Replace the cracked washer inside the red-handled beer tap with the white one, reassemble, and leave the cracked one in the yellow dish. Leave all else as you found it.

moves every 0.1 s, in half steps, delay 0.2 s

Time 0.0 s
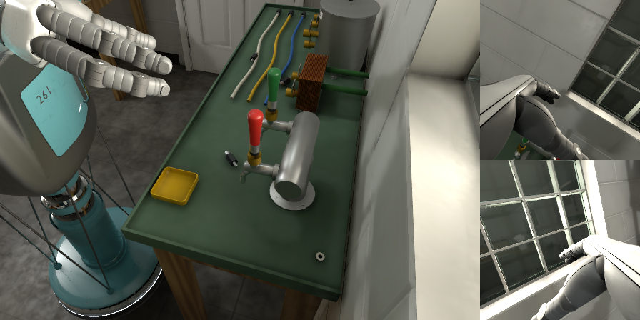C547 R476539319589544517530473409096t515488623i521606624m504606625e399567280 L476545404533535412406501466096t515512623i521394624m504394625e445575493

hold
R498492501e515510506 L499494498e505516481
R498478501e539524517 L497478500e506532449
R498466501e556530532 L497466500e502534429
R499466498e559532542 L500466500e497530426
R502478499e564542551 L503478500e494534425
R506494498e557546552 L504494499e495536435
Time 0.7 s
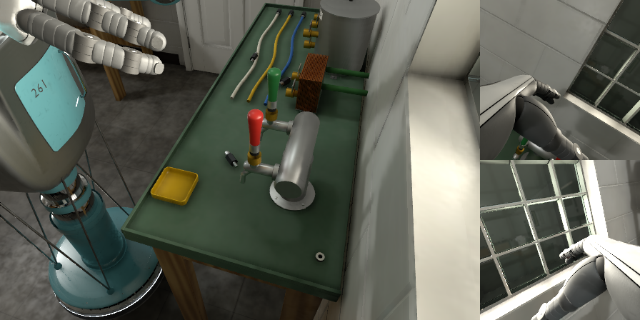C547 R475532319588543517531473409096t515488623i521606624m504606625e410572287 L475539404532535412406501466096t515512623i521394624m504394625e446581480

Re533530532 L504502499e497522464
hold
hold
hold
R501500502
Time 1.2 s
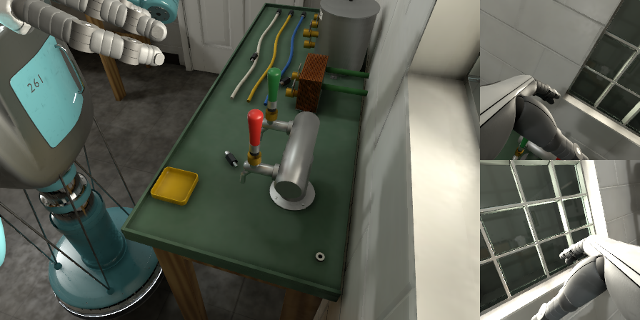C547 R476532318588544517530473409096t515488623i521606624m504606625e417578294 L476538404533535412406501466096t515512623i521394624m504394625e445586472

R502500506
R501498517498496501500e503492500
R502498532496492501500e503486500
R503498546496490501500e506482501
R505500557494486502500e506476501
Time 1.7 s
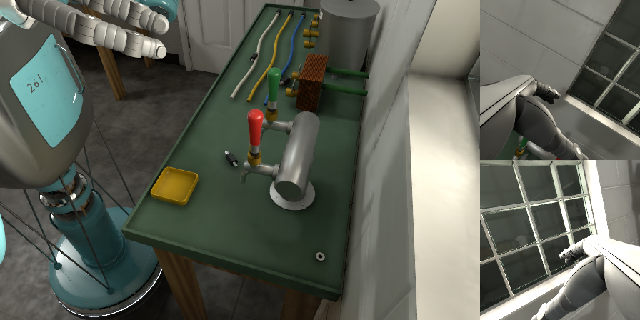C547 R477531322588544518533472410096t515488623i521606624m504606625e418576294 L476538404533535412406501466096t515512623i521394624m504394625e445586472

R502504567494484505500e507464505
R500510574492484506500e505460503
R497516579491484507500e505456503
R494524579490484510500e501450502
R492534573488484514500e499448506
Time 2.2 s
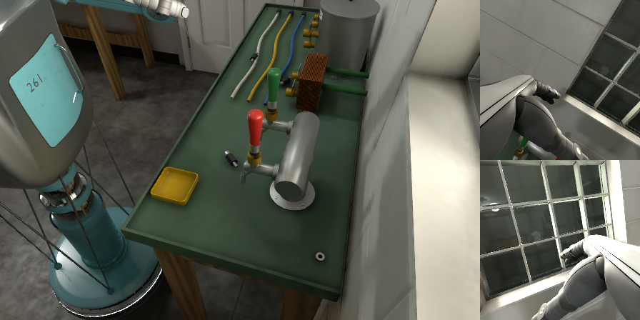C547 R477534341583549526546468417096t515488623i521606624m504606625e420567295 L476538404533535412406501466096t515512623i521394624m504394625e445586472

R488542566488488517500e498448504
R485550555488492517500e492444503 Le500498500
R486556540488496520500e486442501
R483562524489500522500e481442502
R481566508490506523500e480444503
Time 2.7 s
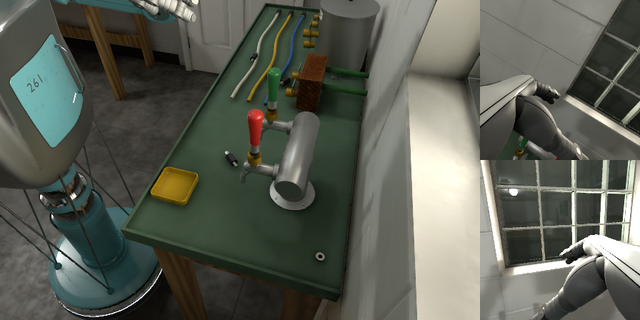C547 R473548358571566526558467426096t515488623i521606624m504606625e418552296 L476538404533535412406501466096t515512623i521394624m504394625e445586472

R479564493490512523500e478446502
R478562479490516523500e476450501
R477558467492520522500e473452501
R475552459493522521500e470456501
R474546454494524518500e470458501
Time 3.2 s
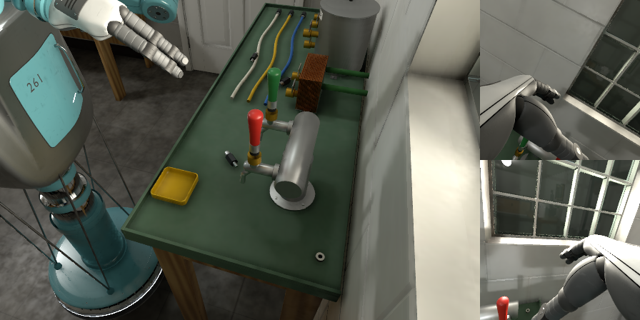C547 R467564354560579513555472421096t515488623i521606624m504606625e412538297 L476538404533535412406501466096t515512623i521394624m504394625e445586472

R474540452497524515500e470466501
R475532453497524512500e474472500
R476526457497522510500e478478502
R480520465497520510500e483480501
R483516472499516508500e486484501
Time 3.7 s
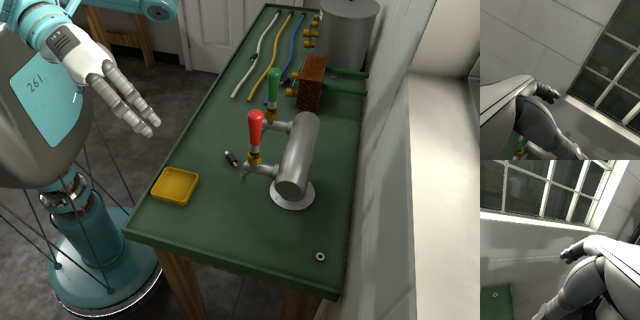C547 R460574341550586498540475412096t515488623i521606624m504606625e405530296 L476538404533535412406501466096t515512623i521394624m504394625e445586472

R487510480499510506500e487488500
R491504489498506501500
hold
hold
hold
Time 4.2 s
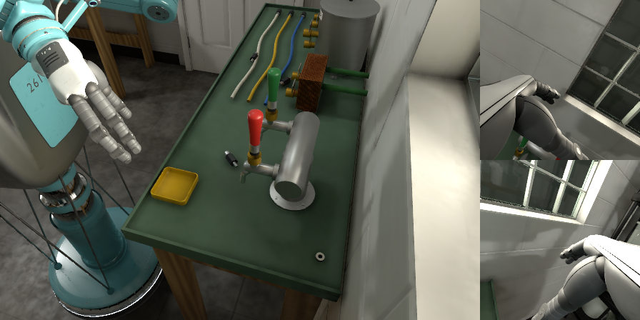C547 R457577336547588493533475409096t515488623i521606624m504606625e402527296 L476538404533535412406501466096t515512623i521394624m504394625e445586472

B503502500
B510509500
R503502500 B520519500
B531528500
B538534501
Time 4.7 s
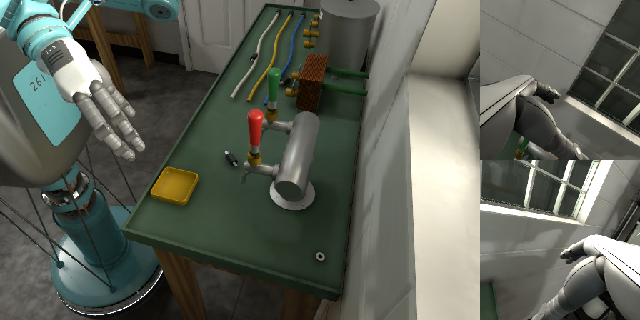C547 R462577341547588493533476409096t515488623i521606624m504606625e407527300 L481538409533535412406502466096t515512623i521394624m504394625e449586476

B542538501
B543539500
B541537500
B536532500
B529525500
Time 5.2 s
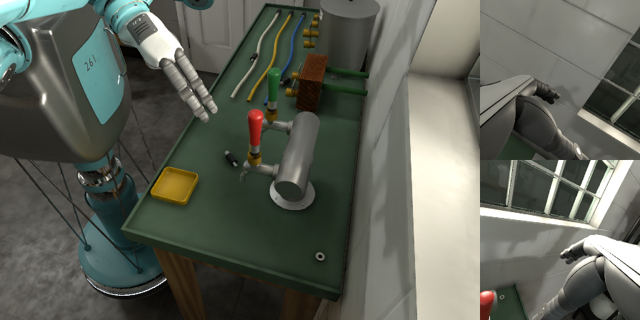C547 R487577362547588493533475409096t515488623i521606624m504606625e430527320 L506538430533535412406501465096t515512623i521394624m504394625e473586495

B519517500
B508507500
hold
hold
hold
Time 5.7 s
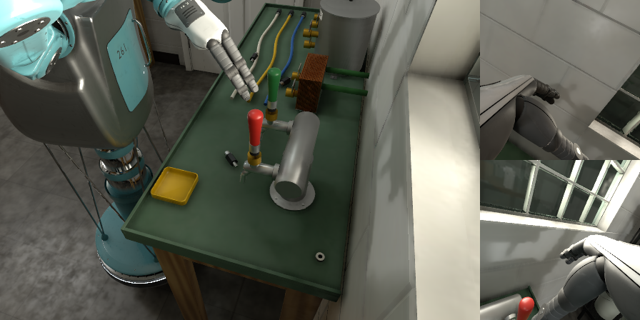C547 R494577367547588493533475409096t515488623i521606624m504606625e440527328 L513538435533535412406501466096t515512623i521394624m504394625e482586503

hold
hold
hold
hold
hold
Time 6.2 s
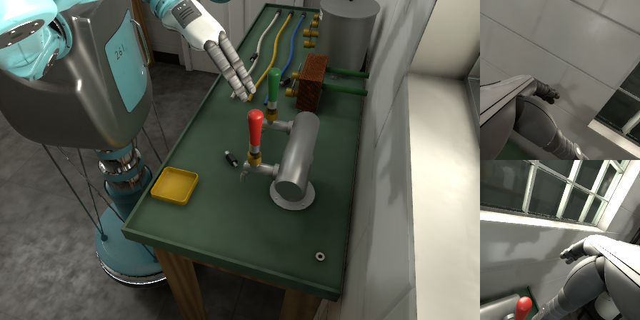C547 R494577367547588493533475409096t515488623i521606624m504606625e440527327 L513538435533535412406501465096t515512623i521394624m504394625e482586503

hold
hold
Ri501500500m501500500
Ri502500500
Rm502500500
Ri502500500
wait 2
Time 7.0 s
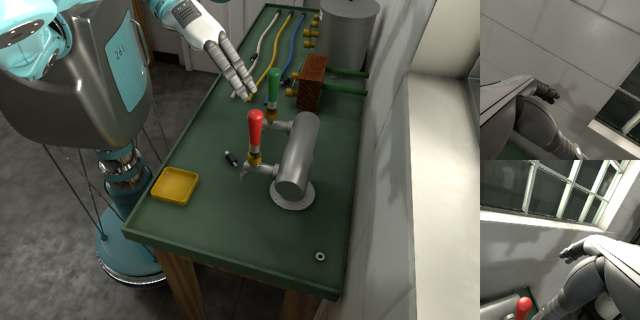C547 R494577367547588493533475409096t515488623i524605624m506606625e440527327 L513538435533535412406501465096t515512623i521394624m504394625e482586503

hold
R500490500501504502500t500501500i500496501m500498500
R503480500504508505500t500507501i500490501m500493500
R507472499509514508500t500512501i500486501m500488500
R511470501513520513500t500515501i500488500m500488500
R515474503512522516500t500513500i500489500m500488500e506474526
R522484505511522514500t500512500i500489500m500488500e506468533
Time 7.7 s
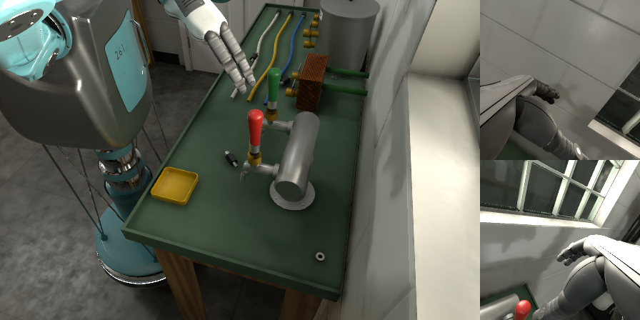C547 R495572367541591494525483405079t515499624i524591626m506595625e440525329 L513538435533535412406501465096t515512623i521394624m504394625e482586503

R527498504511524514500t500512500i500489500m500488500e519480533
R527514504511526517500t500506500i500496500m500489500e531494532
R525532503511532520500t500504500i500496500m500495500e534494539
R522542503512536521500t500503500m500497500e538498541
R518546501510538523500t500511499i499493499m500495499e543510538
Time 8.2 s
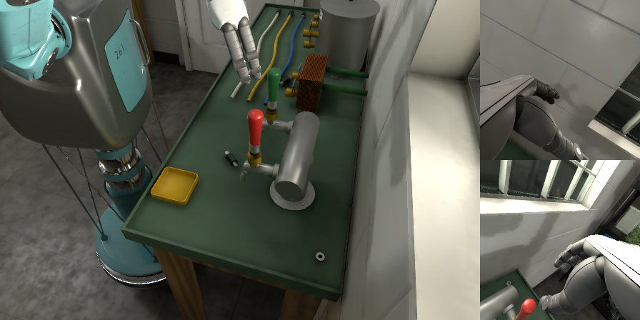C547 R501574368524597496502495400051t515513624i524580626m506579625e446520339 L513538435533535412406501465096t515512623i521394624m504394625e482586503

R513548500509538524500t500501500i500499500m500499500e541512536
R510544500507534522500t500499500i500501500e534508537
R506536501505528516500e528510529
R503528500503520510500
R502522499501512507500
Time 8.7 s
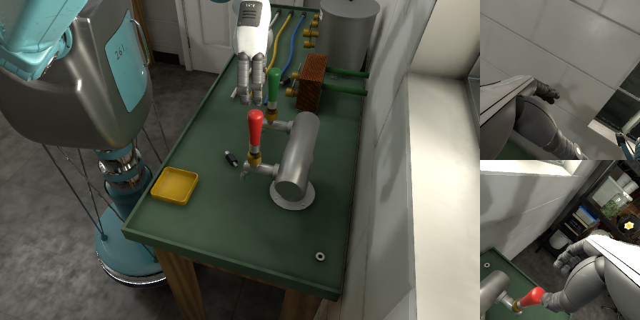C547 R504585369503600499470500405046t515516624i524577625m506578625e456523349 L513538435533535412406501465096t515512623i521394624m504394625e482586503

R500512500
R500504500
hold
hold
R499520506t500503500i500497500m500497500
R499540511t500505500i500495500m500495500
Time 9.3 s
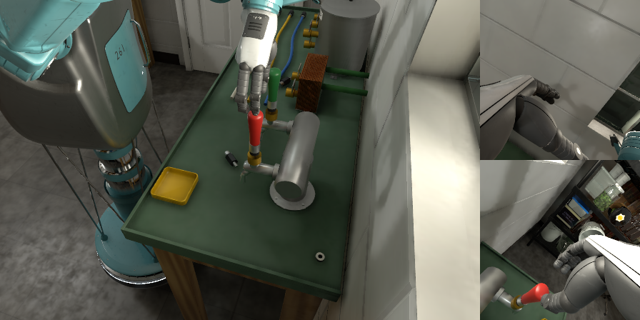C547 R504588369500600499465499406047t515516624i524578625m506578625e458525350 L513538435533535412406501465096t515512623i521394624m504394625e482586503

R499550511501500502500i500495500
R499550506t500504500i500496500m500496500
R500542503502498499500t501512498i500494499m500494498
R500530500t500501500i500499500m500499500
R499516498t500509498i500495499m500495499
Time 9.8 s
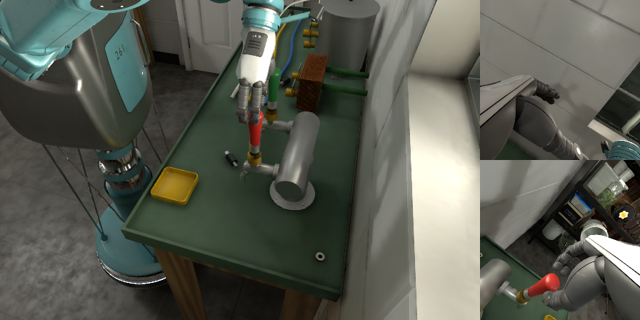C547 R504600371500600500465500406033t515523624i524571625m506571625e462530350 L513538435533535412406501465096t515512623i521394624m504394625e482586503

Rt499496501i500502500m500502501
hold
Rt500495501
Rt500502500i500498500m500497500
Rt500505500i500492500m500491500
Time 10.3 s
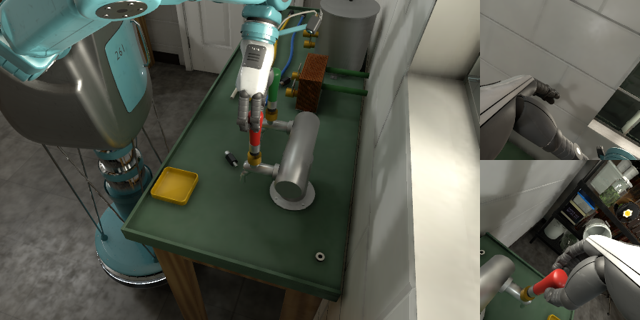C547 R503602370500600500466501406033t515523624i524571625m506571625e462530349 L513538435533535412406501465096t515512623i521394624m504394625e482586503

R501500502498498501500i500490500m500490500
R501500502498496501500t500504500i500496500m500495500
R501500502500494500500t500504499i499500500m500498499
R501500502500490500500t501514496i499496498m500494497
R501500502500482500500t502523493i498490497m500489495
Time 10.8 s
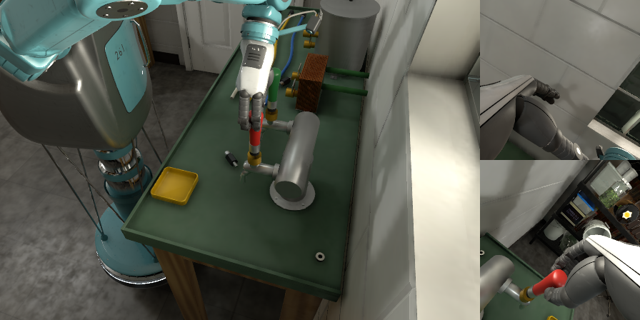C547 R503602370500600500468500405024t515526625i524566625m506565626e462530350 L513538435533535412406501465096t515512623i521394624m504394625e482586503

R500500500500472500500t502524491i499488496m500487494
R500498500500462500500t502524492i499487496m500487494e484488487
R502498499500450500500t500524492
R503498500502440499500m500488495
R504498499502430499500t497524491i498487496
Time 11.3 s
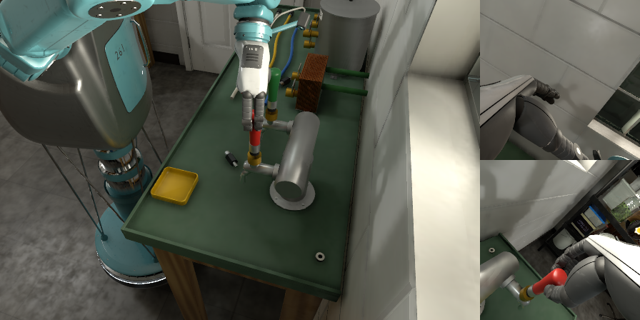C547 R503602371499600500497500400020t519529624i524565625m506563625e459529346 L513538435533535412406501466096t515512623i521394624m504394625e482586503

R504498499500418500500e464510442
R504500502500400500500e455532421
R503500500500386500500e439554400
R502498499502382499500
R500498500502382499500
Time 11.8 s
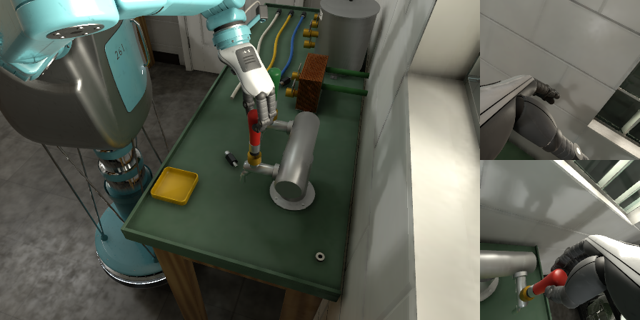C547 R503602371499600500572500430021t514528624i524564625m507565625e448535328 L513538435533535412406501466096t515512623i521394624m504394625e482586503

R500498500500388500500e421552433
R500500500500396500500
R501500502500402500500
R503498500502408499500
R503498500502410499500
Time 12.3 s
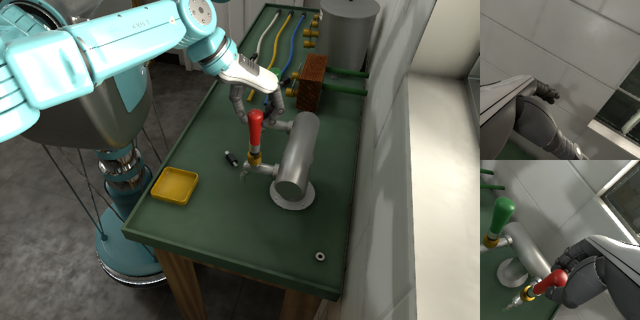C547 R503602370499600500597501523021t514528624i524564625m507565625e430549312 L513538435533535412406501466096t515512623i521394624m504394625e482586503

R503498500500410500500e509532495
R503498500499408498500e531538504
R501500502500404500500e546530512
R501500502500396500500
R501500502498386501500
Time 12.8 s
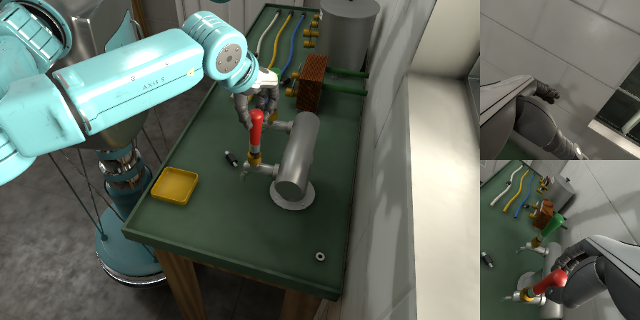C547 R503602370500600500555500583021t515528624i524564625m507564625e434557311 L513538435533535412406501465096t515512623i521394624m504394625e482586503

R501498502498380501500
R501498502498380501500
R501500502500380500500e590492574
R500500503498378501500
R500498503497378502500e570484582
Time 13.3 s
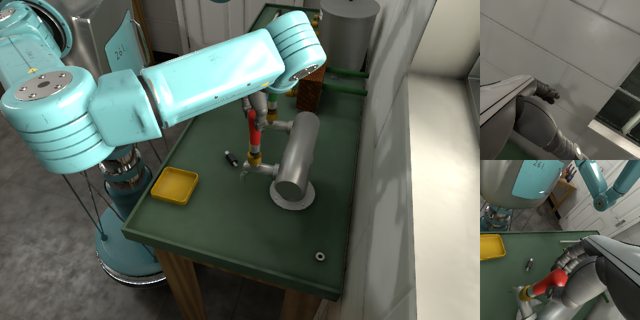C547 R503602370501600500455500589021t515529624i524564625m507565625e455558325 L513538435533535412406501465096t515512623i521394624m504394625e482586503

R500500503497382502500e553468576
R500498503497392500500e534444568 Le500500503
R500498503497414500500t502524492m499487495e521442555
R500498500497452502500
hold
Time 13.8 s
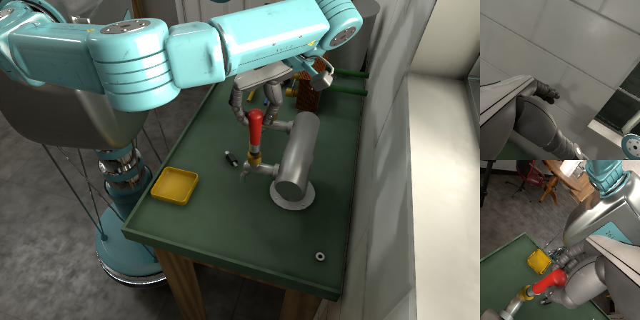C547 R503602370501600501400501501021t515529624i524565625m507565625e467549343 L513538435533535412406501465096t515512623i521394624m504394625e482586503

hold
hold
R500498503499502498500t501516496i499492498m499491497
R501500502499506498500t500504499i500498499m500498499
R500500500500514500500t500499500i500501500m500501500
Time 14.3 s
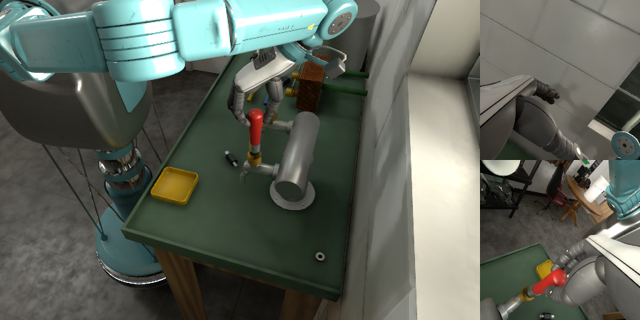C547 R503602370500600500400500494021t516528624i524565625m506565625e467548344 L513538435533535412406501465096t515512623i521394624m504394625e482586503

R500500500500528500500t500499500i500501500m500501500
R500500500500564500500t500498500i499502500m500502500e486500476
R500500500500600500500t500498500i500502500m500502500
R500500500500616500500t501496500i500504500m500503500e453498438
R499500498501618502500t500497500i500503500
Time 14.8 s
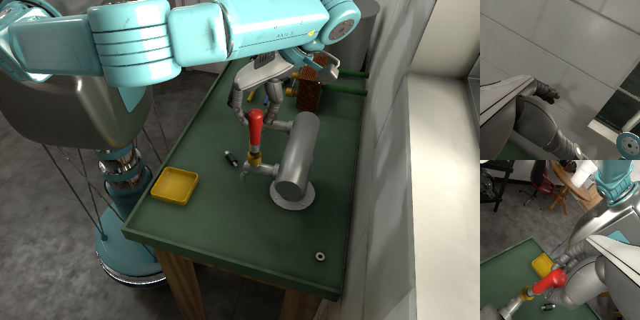C547 R504602371501600500405501530026t515526624i524567625m506567626e464548338 L513538435533535412406501466096t515512623i521394624m504394625e482586503

R500500500501618502500i500501500m500502500
R498500501500618500500i499500500
R497500500500620500500
R499498498502618499500
R500498500502606499500e421494458
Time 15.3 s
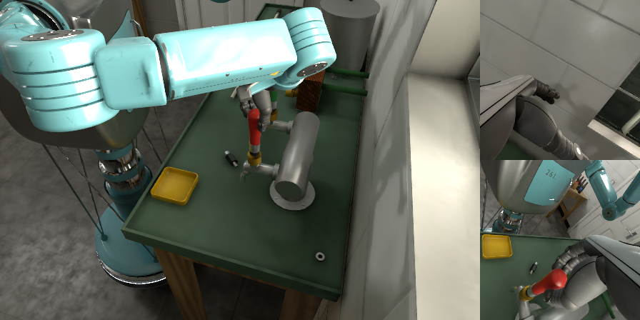C547 R504602370499600499495501600032t515523624i524570625m506570626e444549319 L513538435533535412406501466096t515512623i521394624m504394625e482586503

R498500501502596499500
R498500501502590499500
R498500501502584499500
R500500500500580500500e485504494
R501500502500582500500e502518496
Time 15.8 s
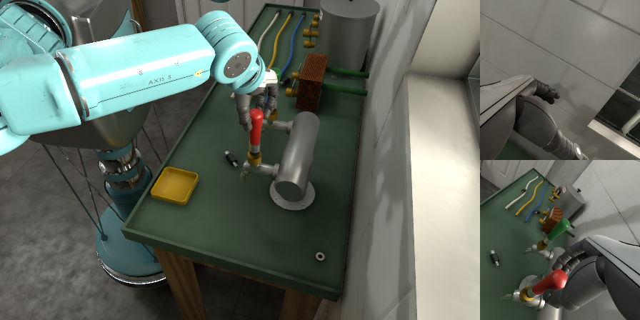C547 R503602370500600500570500572032t515523624i524570625m506570626e428547312 L513538435533535412406501466096t515512623i521394624m504394625e482586503

R503500500500588500500e517520499
R502498499500592500500e536512510
R502500499500600500500
R503500500502608499500
R502498503502614499500
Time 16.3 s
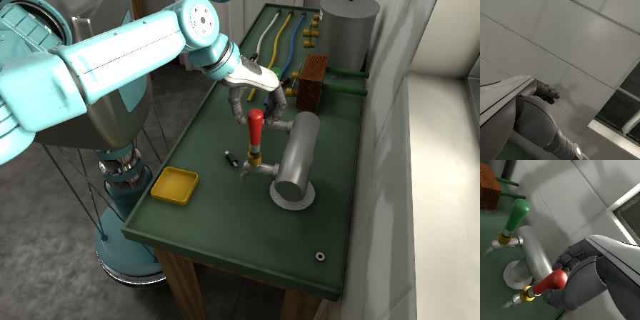C547 R503602370499600499600501500032t515523624i524570625m506570626e435549314 L513538435533535412406501465096t515512623i521394624m504394625e482586503

R501500502500618500500e588450581
R500500500498620501500
R500500500498620501500e571468586
R500502500498620501500e556464586
R500500500498618501500e543464583
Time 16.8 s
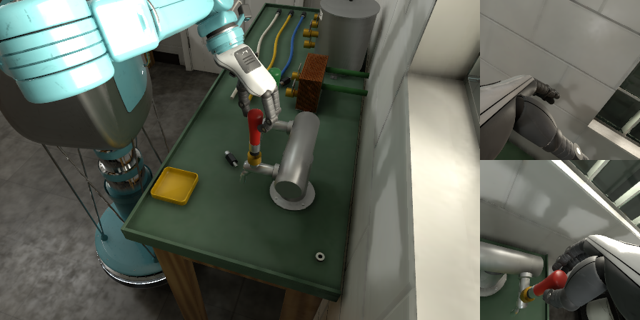C547 R503602371500600501548501412032t515523624i524570625m506570626e456539333 L513538435533535412406501465096t515512623i521394624m504394625e482586503

R500498500498596501500
R500498500499562498500e519494536
R499500498500532500500
hold
R500500500
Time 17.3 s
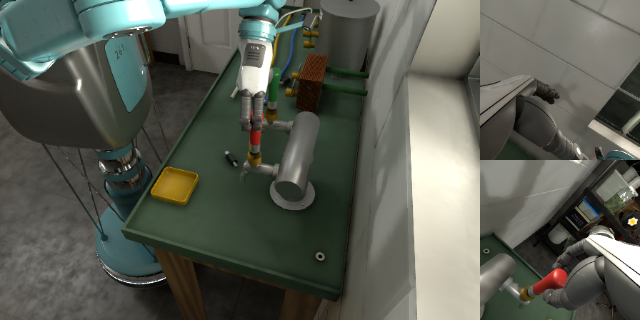C547 R503602371500600500467500405032t515523624i524570625m506570626e463534347 L513538435533535412406501465096t515512623i521394624m504394625e482586503

hold
Rt500501500m500498499
Rt500506500i500494500m500494499
R500500500500498500500t500510500i500491500m500495500
R500500500500496500500t500504500i500496500m500496500
R500500500500496500500t500501500i500500499m500499500
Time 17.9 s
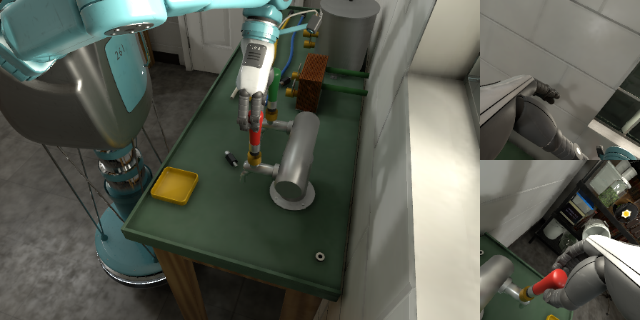C547 R503602371499600500465500406026t516526624i524567625m506567625e463535347 L513538435533535412406501465096t515512623i521394624m504394625e482586503

R500500500500488500500t500507498i499497499m500497499
R500500500500478500500t501514496i499494498m500494497e492490496
R500500500500446500500t501513496
R502500499502410499500t500511497i499493499m500494498
R502500499502388499500t500511497e451492439
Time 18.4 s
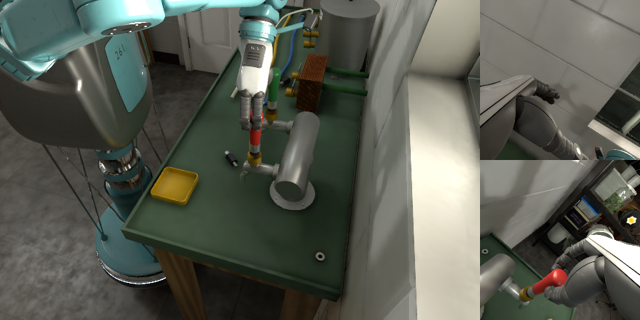C547 R503602371499600500480500402022t516528624i524566625m506566625e461533345 L513538435533535412406501465096t515512623i521394624m504394625e482586503

R502500499500382500500t500513496i499493498m500493498
R500500500500382500500t501516496i499493498
R501500502500382500500t501517495m500493497
R500500500500384500500i499493498
R500500500500386500500
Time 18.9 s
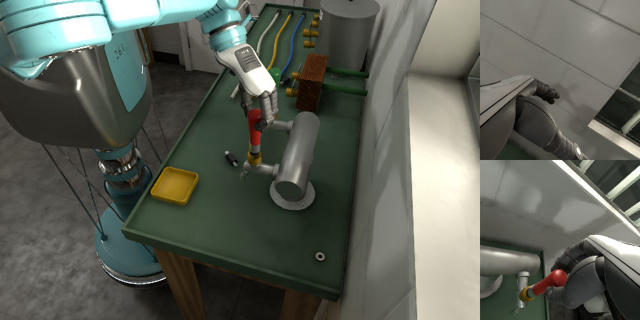C547 R503602371500600500574500433022t515528624i523565625m506565625e445537325 L513538435533535412406501466096t515512623i521394624m504394625e482586503

R500500500500392500500
R500500500500400500500
R501500502500406500500
R503500500500410500500
R503498500500412500500
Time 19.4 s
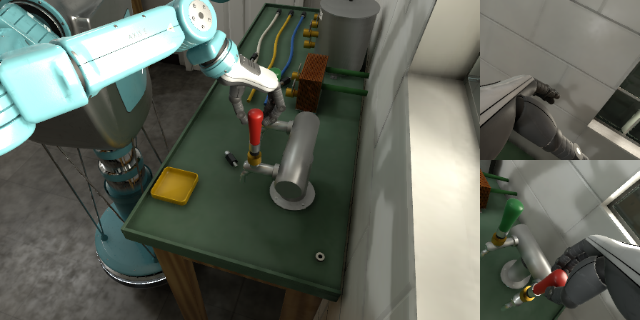C547 R503602370500600500597500526022t515528624i524565625m507565625e429551311 L513538435533535412406501466096t515512623i521394624m504394625e482586503

R503500500500410500500e522528503
R501500502500402500500e542542508
R501500502500396500500
R501500502500388500500
R501500502500382500500
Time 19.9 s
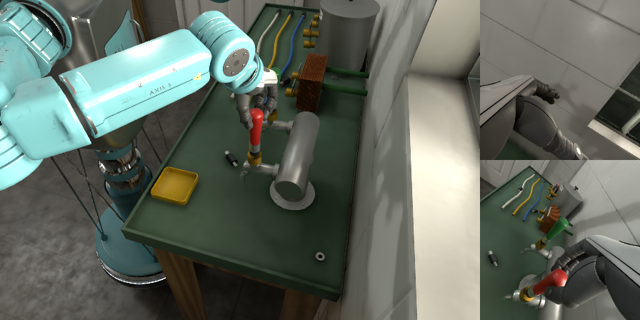C547 R503602370500600500544500590022t516528624i524565625m507565624e436558312 L513538435533535412406501465096t515512623i521394624m504394625e482586503

R500500503498380501500
R500500503498380501500e591492573
R500500503498378501500
R500500503497378500500e575488581
R500500503497382500500e558470576
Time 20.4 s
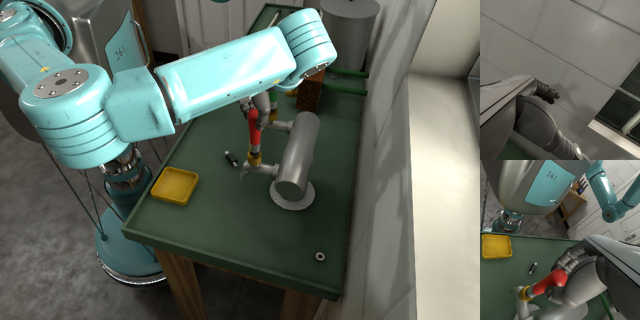C547 R504602370501600501442499581022t516528624i524565625m507565625e458558328 L513538435533535412406501465096t515512623i521394624m504394625e482586503

R500500503496388501500e540442573 Le500498500
R500498503496412501500e522442557
R500498500496444501500e511460537
R500498500497472500500
hold
